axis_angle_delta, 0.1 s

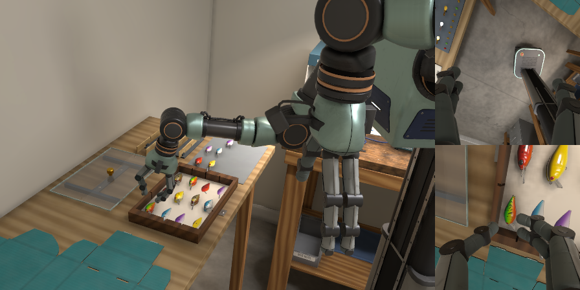R 554 -265 68, 24 -5 -97, -95 22 -25, 25, tips 0 -22 145, 12 20 146, -12 21 147. L 316 327 460, 0 0 -100, 0 -100 0, 126, tips 0 75 145, 12 -74 147, -12 -74 147. Base. Camera 504 750 763, -11 -88 -46, -99 9 7

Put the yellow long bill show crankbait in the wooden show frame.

right position: -0.1 0.0 0.0; rotation: 0.47 0.88 -0.03 0.3; gripper: 2.6; thumb: 0.0 0.1 0.0; index: 0.0 0.0 0.0; middle: 0.0 -0.1 0.0
left position: -0.1 0.0 0.0
base: 0.0 0.0 0.0
